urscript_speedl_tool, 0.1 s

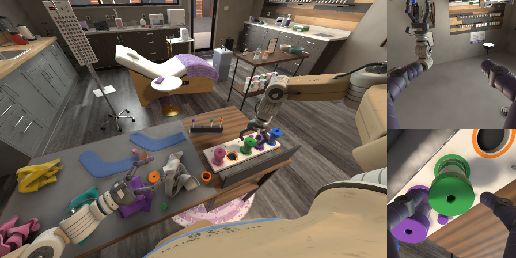R 300 527 422, 4 100 7, -92 1 39, 68, tips 0 -43 146, 0 42 146. L -132 426 220, 73 0 68, -68 -1 73, 69, tips 0 43 146, 0 -43 146. Base. Head -22 46. Camera 1509, 0 72 69, 100 0 0

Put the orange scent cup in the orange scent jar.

speedl(in_tool([0.070, 0.055, -0.216, 0.02, 0.04, 0.13]), a=5) # right
rq_move(116) # right
set_thumb([0.000, 0.000, 0.000]) # right
set_index([0.000, -0.014, 0.001]) # right
speedl(in_tool([0.000, 0.000, 0.000, 0.00, 0.00, 0.00]), a=5) # left
rq_move(114) # left
set_thumb([0.000, 0.000, 0.000]) # left
set_index([0.000, 0.000, 0.000]) # left
set_base([0.000, 0.000, 0.00])
set_head([0.00, 0.00])
